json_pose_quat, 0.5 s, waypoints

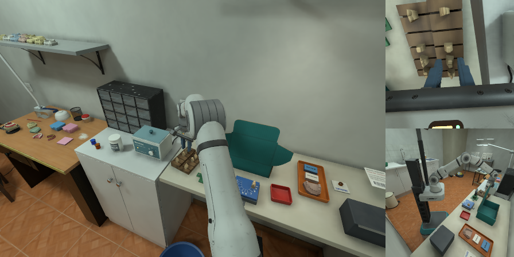R 721 -77 66, -1 -1 -100, 80 61 -1, 26. Base. Camera 7 122 692, 79 -26 -56, -31 -95 0
{"arm": {"position": [0.721, -0.077, 0.066], "rotation": [0.004, -0.444, -0.896, 0.005], "gripper": 0.026}, "base": [0.000, 0.000, 0.000]}

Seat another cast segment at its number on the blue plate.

{"arm": {"position": [0.721, -0.077, 0.044]}}
